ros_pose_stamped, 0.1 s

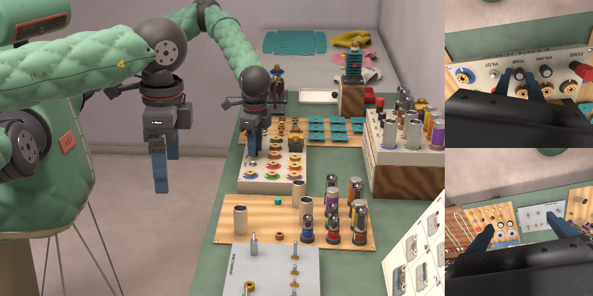R 508 -539 347, 0 0 -100, 0 100 0, 110. L 635 151 57, 0 0 -100, 40 92 0, 32. Base. Camera 676 -1408 793, -8 90 -42, 100 7 -3
right_pose: {position: {x: 0.5075, y: -0.5395, z: 0.3469}, orientation: {x: 0.000, y: -1.000, z: -0.001, w: 0.001}}
right_gripper: {position: 0.1100}
left_pose: {position: {x: 0.6345, y: 0.1510, z: 0.0572}, orientation: {x: -0.202, y: -0.979, z: -0.001, w: 0.002}}
left_gripper: {position: 0.0321}
base: {forward: 0.0000, left: 0.0000, turn_left: 0.000}

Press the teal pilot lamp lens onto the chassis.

right_pose: {position: {x: 0.5079, y: -0.5390, z: 0.3468}, orientation: {x: 0.000, y: -1.000, z: -0.001, w: 0.001}}
left_pose: {position: {x: 0.6354, y: 0.1476, z: 0.0838}, orientation: {x: -0.202, y: -0.979, z: 0.000, w: 0.002}}
base: {forward: 0.0000, left: 0.0001, turn_left: 0.000}
